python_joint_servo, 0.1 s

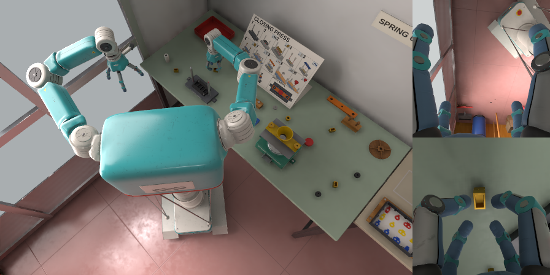R joints 70 33 -64 55 76 -83 -88, 591 -234 48, 0 0 -100, -51 86 0, 36, tips 0 -25 123, 25 0 123, 0 25 123, -24 0 123. L joints 88 55 -52 114 -74 106 -9, 382 172 315, 0 0 -100, 0 -100 0, 126, tips 0 73 123, 73 0 123, 0 -73 123, -73 0 123. Torso joints 417. Base. Camera -359 -179 1258, 40 2 -92, -8 -99 -6
right.servo_j([1.216, 0.584, -1.121, 0.957, 1.328, -1.447, -1.531])
right.gripper.move(0.036)
right.move_thumb(0.000, -0.025, 0.123)
right.move_index(0.025, 0.000, 0.123)
right.move_middle(0.000, 0.025, 0.123)
right.move_ring(-0.024, 0.000, 0.123)
left.servo_j([1.530, 0.954, -0.915, 1.992, -1.296, 1.852, -0.155])
left.gripper.move(0.126)
left.move_thumb(0.000, 0.073, 0.123)
left.move_index(0.073, 0.000, 0.123)
left.move_middle(0.000, -0.073, 0.123)
left.move_ring(-0.073, 0.000, 0.123)
torso.move(0.417)
base.move(0.000, 0.000, 0.000)

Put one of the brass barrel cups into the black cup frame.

right.servo_j([1.207, 0.578, -1.123, 0.943, 1.326, -1.436, -1.559])
right.gripper.move(0.037)
right.move_thumb(0.000, -0.025, 0.122)
right.move_ring(-0.025, 0.000, 0.123)
